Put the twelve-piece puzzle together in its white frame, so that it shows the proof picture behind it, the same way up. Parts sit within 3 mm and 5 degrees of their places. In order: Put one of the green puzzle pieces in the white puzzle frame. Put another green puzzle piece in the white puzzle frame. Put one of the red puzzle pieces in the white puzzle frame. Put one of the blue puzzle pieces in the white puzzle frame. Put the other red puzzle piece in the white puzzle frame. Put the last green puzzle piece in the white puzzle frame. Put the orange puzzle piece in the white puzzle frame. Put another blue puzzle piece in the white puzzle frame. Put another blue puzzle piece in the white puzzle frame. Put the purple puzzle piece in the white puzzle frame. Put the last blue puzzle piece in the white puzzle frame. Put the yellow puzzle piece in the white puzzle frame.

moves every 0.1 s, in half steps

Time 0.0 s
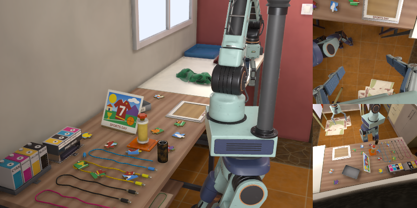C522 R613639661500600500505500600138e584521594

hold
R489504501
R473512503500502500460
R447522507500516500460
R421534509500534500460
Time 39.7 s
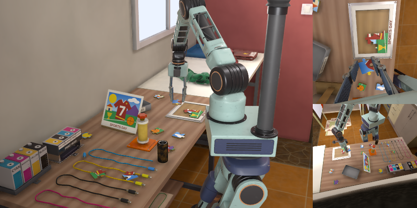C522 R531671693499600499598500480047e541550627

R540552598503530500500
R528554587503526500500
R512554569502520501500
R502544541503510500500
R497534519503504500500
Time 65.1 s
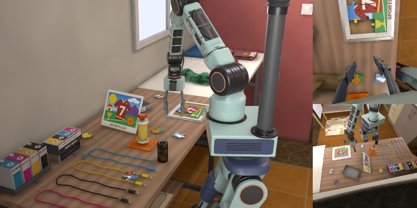C522 R525681669500600500597500477065e533542616

R425498425500568500500
R423498426498564499500
R427506435498554499500
R439514448500542500500
R464522469499524502500
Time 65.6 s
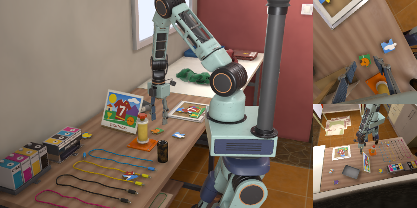C522 R505683650500600500570500429065e518541601

R482526487499510502500
R494518498
hold
hold
hold
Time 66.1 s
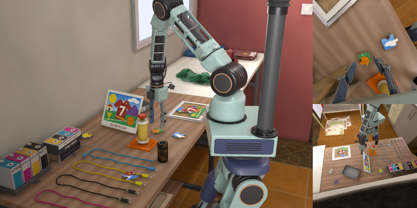C522 R504686649500600500568500427065e516543602

hold
R500518500500502500500
R500532500500504500500
R499536502
R499528502500500500495
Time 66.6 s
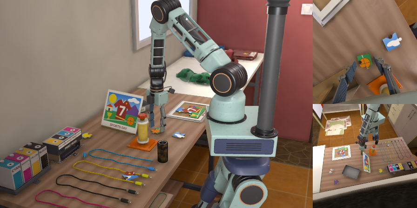C522 R504692650500600499567500426065e514547605

R500518500
R500510500
hold
R500502500
hold
R500500500500500500483
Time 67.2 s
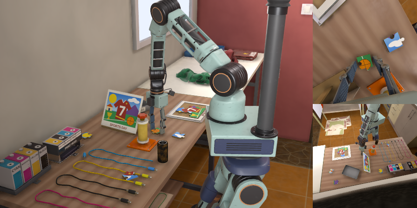C522 R504694650500600500567500426060e514549606

hold
hold
hold
hold
R500500500500500500495
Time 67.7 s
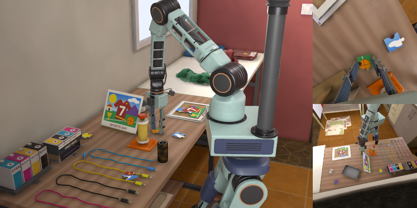C522 R504694650500600500567500426047e514549606

hold
hold
R503482503
R509464511
R529448533500496500500
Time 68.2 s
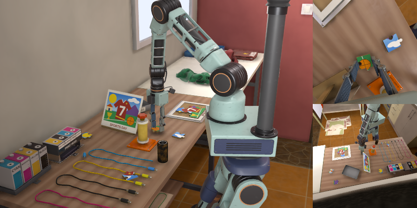C522 R504691650500600500567500426047e515546605

R551444560500492500500
R569454580500488500500
R579468589500488500500
R579480592500486500500
R579486592500484500500
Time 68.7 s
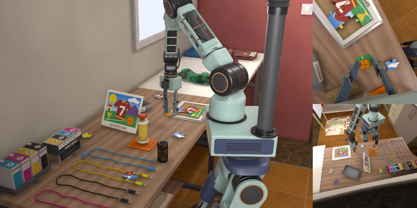C522 R523679671499600499575500434047e527544614

R582488594501484498500
R585492594501484498500
R582496592502484501500
R581498593502484501500
R582500594503484500500
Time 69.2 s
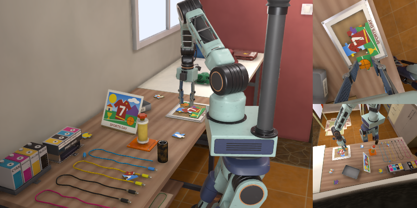C522 R543677694499600499583500444047e540553629

R582504594501484498500
R581512593501486498500
R576520589503488500500
R562534572502490501500
R545544552502492501500
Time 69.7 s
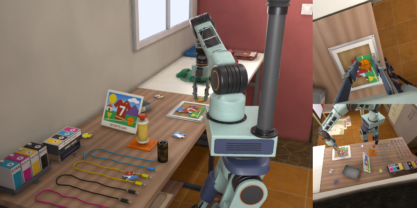C522 R566682720500600498590500457047e555572644

R524544531
R508534515503498500500
R500518503
hold
hold
